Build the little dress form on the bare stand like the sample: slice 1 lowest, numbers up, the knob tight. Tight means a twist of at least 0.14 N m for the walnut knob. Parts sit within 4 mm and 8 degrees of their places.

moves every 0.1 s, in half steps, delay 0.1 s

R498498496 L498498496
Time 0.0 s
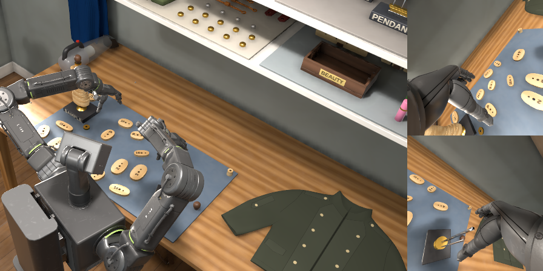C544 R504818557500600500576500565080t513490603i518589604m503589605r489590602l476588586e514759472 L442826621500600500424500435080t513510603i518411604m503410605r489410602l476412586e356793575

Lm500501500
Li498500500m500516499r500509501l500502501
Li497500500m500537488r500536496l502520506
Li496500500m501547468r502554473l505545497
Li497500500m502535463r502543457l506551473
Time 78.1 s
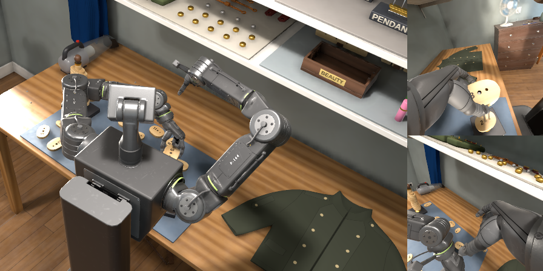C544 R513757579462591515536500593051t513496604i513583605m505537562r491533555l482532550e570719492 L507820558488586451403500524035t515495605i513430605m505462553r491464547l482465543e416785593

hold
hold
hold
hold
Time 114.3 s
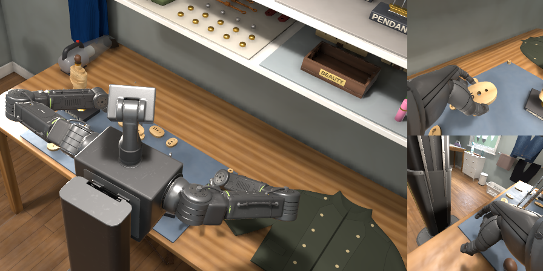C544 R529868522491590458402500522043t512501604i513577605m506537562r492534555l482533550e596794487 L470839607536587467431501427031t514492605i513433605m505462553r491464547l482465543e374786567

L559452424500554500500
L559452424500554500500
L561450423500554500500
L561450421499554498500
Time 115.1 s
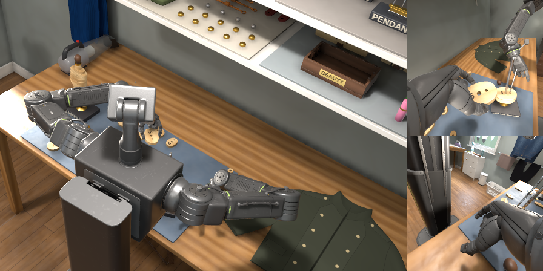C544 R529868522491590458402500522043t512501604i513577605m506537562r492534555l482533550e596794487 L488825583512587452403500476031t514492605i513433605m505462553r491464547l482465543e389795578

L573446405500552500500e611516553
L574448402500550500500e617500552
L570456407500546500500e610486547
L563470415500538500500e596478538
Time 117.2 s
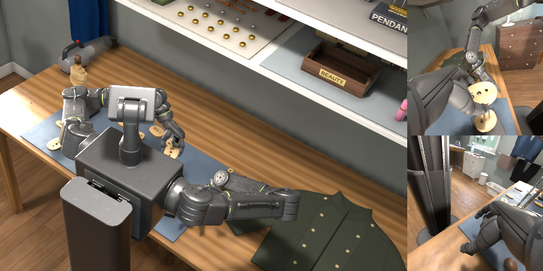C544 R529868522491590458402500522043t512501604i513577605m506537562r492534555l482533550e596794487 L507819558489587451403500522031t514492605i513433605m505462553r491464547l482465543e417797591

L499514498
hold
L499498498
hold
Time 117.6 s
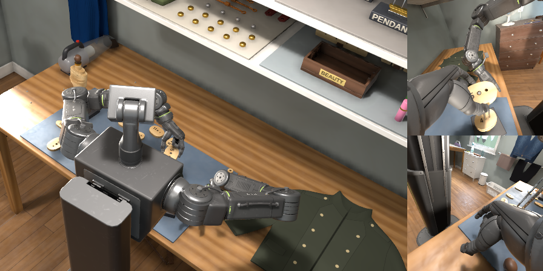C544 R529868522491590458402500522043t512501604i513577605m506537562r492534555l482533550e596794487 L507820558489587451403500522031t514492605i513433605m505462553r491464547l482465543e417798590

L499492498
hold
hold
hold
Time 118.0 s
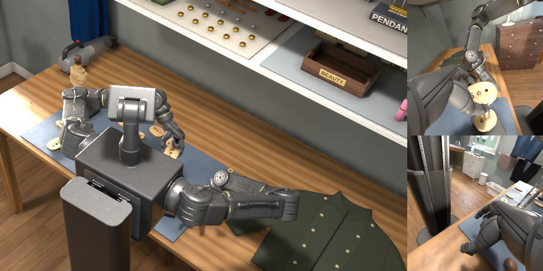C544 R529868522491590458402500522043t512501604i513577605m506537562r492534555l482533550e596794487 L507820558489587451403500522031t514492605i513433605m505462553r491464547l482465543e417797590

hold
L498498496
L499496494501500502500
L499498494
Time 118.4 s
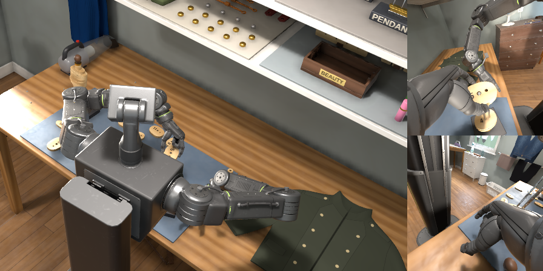C544 R529868522491590458402500522043t512501604i513577605m506537562r492534555l482533550e596794487 L507820558489587451403500522031t514492605i513433605m505462553r491464547l482465543e417797590

L500502496
L498506496
L499508498
L499508498
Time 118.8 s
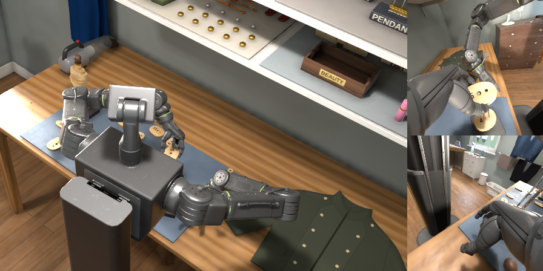C544 R529868522491590458402500522043t512501604i513577605m506537562r492534555l482533550e596794487 L507820558488587452403499522031t514492605i513433605m505462553r491464547l482465543e417797590

hold
hold
hold
hold
L499508498498498501500
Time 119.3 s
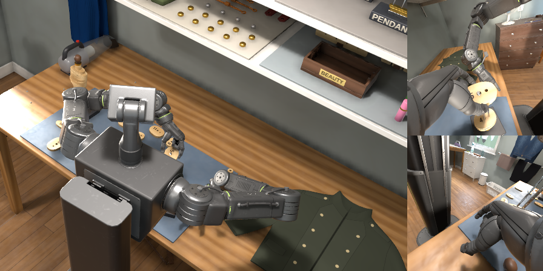C544 R529868522491590458402500522043t512501604i513577605m506537562r492534555l482533550e596794487 L507821558488587452403499522031t514492605i513433605m505462553r491464547l482465543e417798590

L499518498497496499500
L499530498
L499536498t501479497i501520496
L498538496500498500500t502478497i502521496
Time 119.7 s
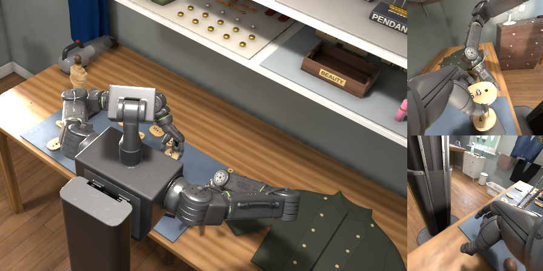C544 R529868522491590458402500522043t512501604i513577605m506537562r492534555l482533550e596794487 L507824558489586450402500521031t514492605i513433605m505462553r491464547l482465543e416799590

L499540498
L499546498t501480497i503520496
L498556496t501481498i502518497
L498574496
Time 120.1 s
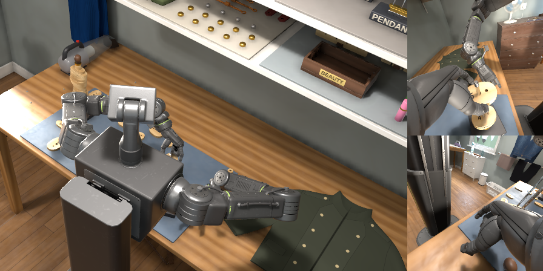C544 R529868522491590458402500522043t512501604i513577605m506537562r492534555l482533550e596794487 L507830558489586450402500520031t514492605i513433605m505462553r491464547l482465543e415802589

L498590496t501479497i502519496
L499600498
L499604498
L498598496e505534484
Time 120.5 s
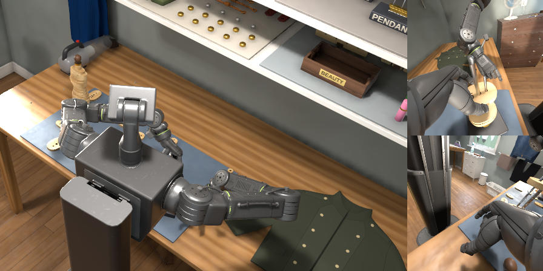C544 R529868522491590458402500522043t512501604i513577605m506537562r492534555l482533550e596794487 L507844558489586450402500521031t514492605i513433605m505462553r491464547l482465543e415807586

L498588496
L498574496
L498560496t501480498
L499544498
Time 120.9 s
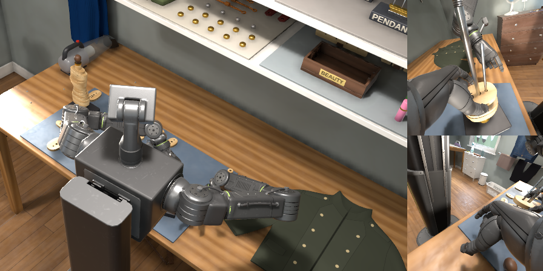C544 R529868522491590458402500522043t512501604i513577605m506537562r492534555l482533550e596794487 L507858557489586450402500521031t513492605i513433605m505462553r491464547l482465543e415812584

L499530498t501486499i501514498
L499518498t500495500i500505500
L499510498t500501500i500499500
Li500499500
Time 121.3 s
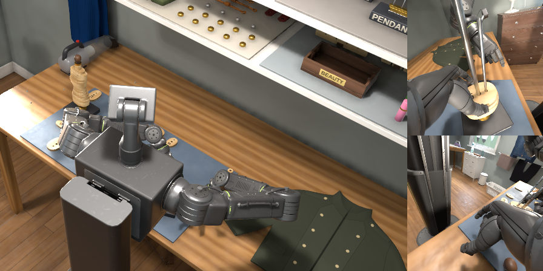C544 R529868522491590458402500522043t512501604i513577605m506537562r492534555l482533550e596794487 L507863557489586450402500520033t513493605i512433605m505462553r491464547l482465543e416815582

Lt500501500i500498500
Lt500502500i500498500
Lt500505500i500493500m500500501r500501501l500501501
Lm500501505r500500503
Lt500501500m500500505r500501504l500501503
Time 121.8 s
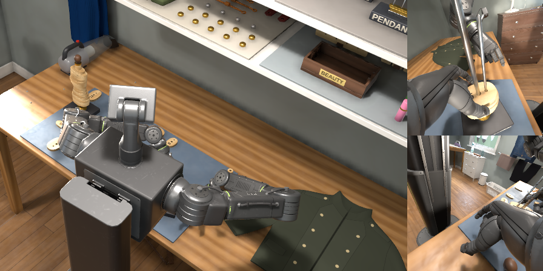C544 R529868522491590458402500522043t512501604i513577605m506537562r492534555l482533550e596794487 L507863557489586450402500520040t513498605i512427605m505463553r492464548l482465543e416815582

L500498500t499500500i501498500m500500505r500503504
L501490511m500500505r500502504l501501505
L503482526l500500503
L500468550506498499500r500500502
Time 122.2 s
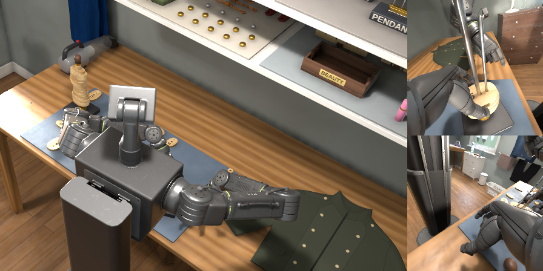C544 R529868522491590458402500522043t512501604i513577605m506537562r492534555l482533550e596794487 L507863558489586450402500520042t512498605i513424605m505463561r492467553l482467547e416815582

L492458568512496498500m500500501r500500502l500500501
L462458569525492495500
L433468557536488494500
L413482541545486494500l501500501
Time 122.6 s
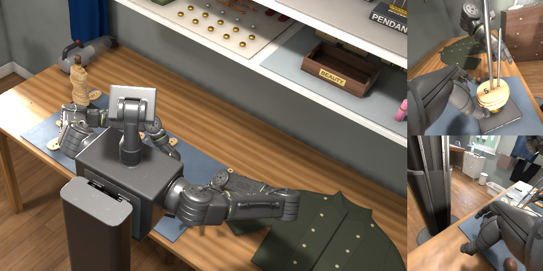C544 R529868522491590458402500522043t512501604i513577605m506537562r492534555l482533550e596794487 L505857568492590457402500518042t512498605i513424605m505463562r492467555l482467549e414811584

L405494527547484495500
L405502518549484494500
L407506514550484495500
L410510511549484498500
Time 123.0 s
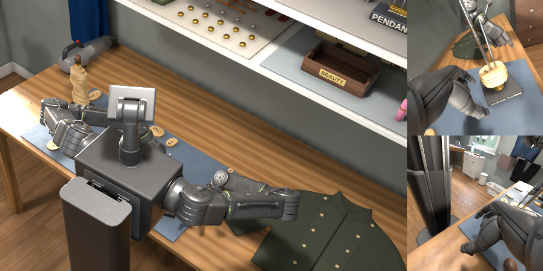C544 R529868522491590458402500522043t512501604i513577605m506537562r492534555l482533550e596794487 L491857574498598481400500509042t512498605i513424605m505463562r492467555l482467549e398804581

L412512510549484498500
L410514511550484500500
L408516511550484500500
L405518513549484503500
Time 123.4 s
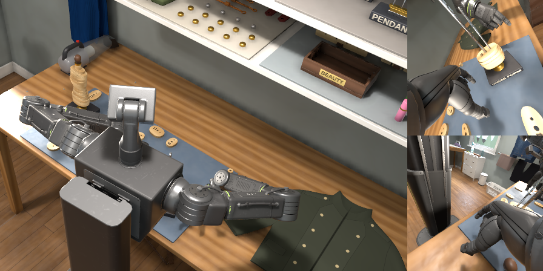C544 R529868522491590458402500522043t512501604i513577605m506537562r492534555l482533550e596794487 L477859577500600507400500500042t512498605i513424605m505463562r492467555l482467549e383797573

L399522515549486503500
L387526519542488502500
L375528521533492502500
L364532527
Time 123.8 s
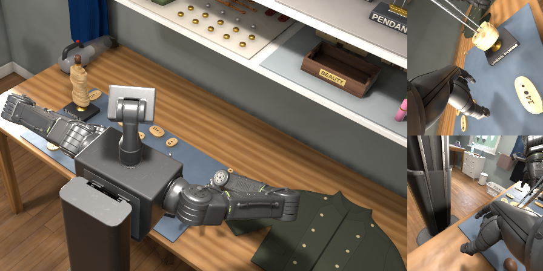C544 R529868522491590458402500522043t512501604i513577605m506537562r492534555l482533550e596794487 L461862581498595531400500491042t512498605i513424605m505463562r492467555l482467549e373789565

L359534529
L360536531
L362538532501500502500
L380538531
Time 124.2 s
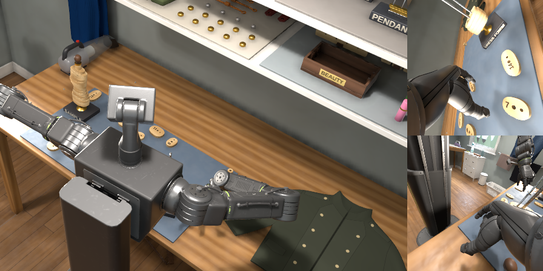C544 R529868522491590458402500522043t512501604i513577605m506537562r492534555l482533550e596794487 L440868587497593537401501490042t512498605i513424605m505463562r492467555l482467549e367775558

L403540530
L437538526
L469534522
L490524515
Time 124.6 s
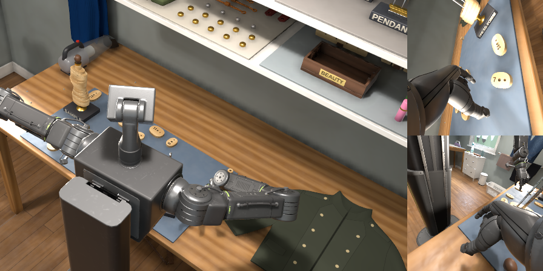C544 R529868522491590458402500522043t512501604i513577605m506537562r492534555l482533550e596794487 L426874592497593537401501490042t512498605i513424605m505463562r492467555l482467549e364773553

hold
hold
hold
hold
hold
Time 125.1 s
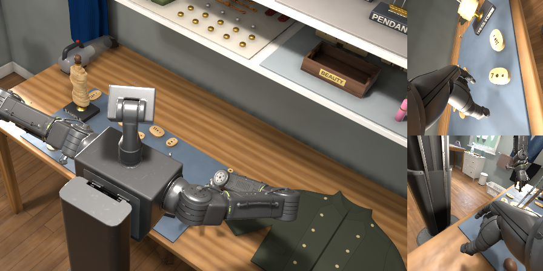C544 R529868522491590458402500522043t512501604i513577605m506537562r492534555l482533550e596794487 L425876594496593537401500490042t512498605i513424605m505463562r492467555l482467549e365775554

B498505495
B496513485
B493523474
B491533464
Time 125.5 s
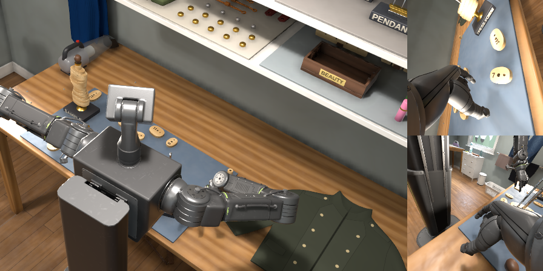C544 R527868521489590458403500524043t512501604i513577605m506537562r492534555l482533550e594794485 L426876595497593537400500493042t512498605i513424605m505463562r492467555l482467549e364775557

B488542454
B486549446
B485555439
B484560434
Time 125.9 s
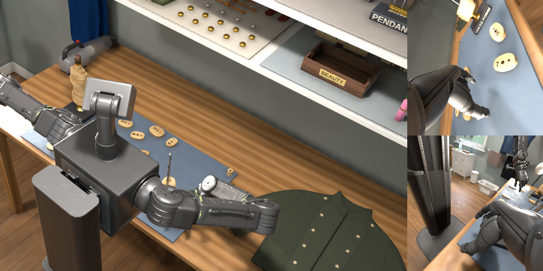C544 R514868518484590460407500537043t512501604i513577605m506537562r492534555l482533550e577794474 L424876605502593537400500506042t512498605i513424605m505463562r492467555l482467549e358775574

B483564429
B483566427
B483567427
B483565428
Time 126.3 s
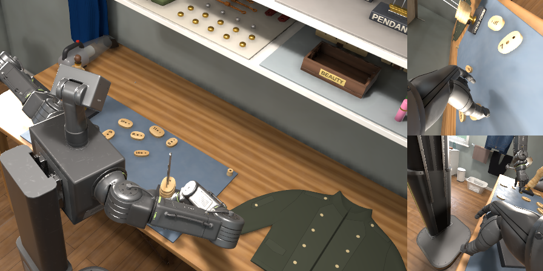C544 R495868516476590464417500556043t512501604i513577605m506537562r492534555l482533550e549794461 L424876620510593536404500527042t512498605i513424605m505463562r492467555l482467549e354775602

B484562431
B485558436
B486553442
B487545449
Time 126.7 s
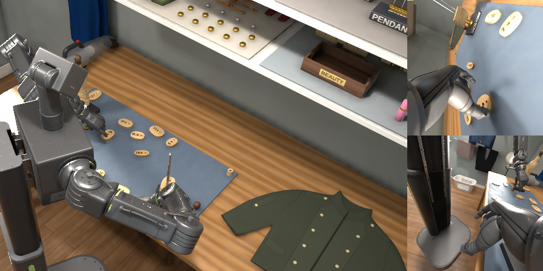C544 R477868519470590470429500571043t512501604i513577605m506537562r492534555l482533550e519794453 L428876635517593533411500545042t512498605i513424605m505463562r492467555l482467549e356775631

B489537458
B492528469
B495519479
B497509490
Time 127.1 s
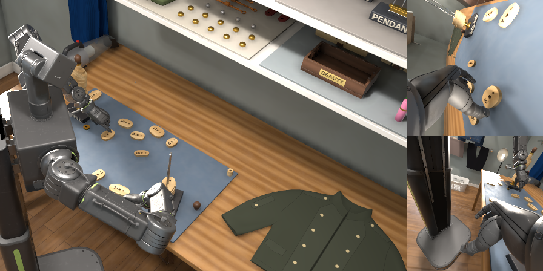C544 R467868521467590473438500578043t512501604i513577605m506537562r492534555l482533550e499794452 L431876642521593531416500555042t512498605i513424605m505463562r492467555l482467550e360775648

hold
hold
hold
hold
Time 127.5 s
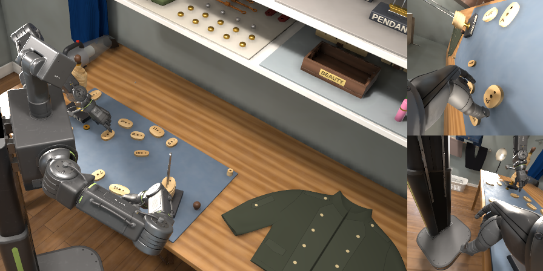C544 R466868521466590474438500579043t512501604i513577605m506537562r492534555l482533550e496794452 L432876642521593531417500555042t512498605i513424605m505463562r492467555l482467549e360775651

hold
L502510504
L509522504
L516542509500502500500
